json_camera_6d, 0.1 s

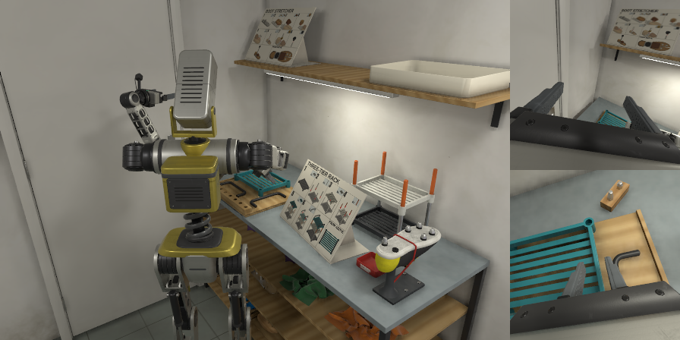R 82 50 2031, 52 60 60, 54 31 -78, 36. L -410 -344 1737, 47 -29 84, 88 22 -42, 110. Base. Camera 914, -3 -92 -38
{"right": {"position": [0.082, 0.050, 2.031], "rotation": [0.658, -0.736, 0.161, 0.541, 0.313, -0.781], "gripper": 0.036}, "left": {"position": [-0.410, -0.344, 1.737], "rotation": [0.068, -0.931, -0.358, 0.880, 0.225, -0.418], "gripper": 0.110}, "base": [0.000, 0.000, 0.000]}

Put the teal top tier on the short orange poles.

{"right": {"position": [0.086, 0.055, 2.035], "rotation": [0.658, -0.736, 0.161, 0.541, 0.312, -0.781], "gripper": 0.036}, "left": {"position": [-0.410, -0.344, 1.737], "rotation": [0.068, -0.931, -0.358, 0.880, 0.225, -0.417], "gripper": 0.110}, "base": [0.000, 0.000, 0.000]}
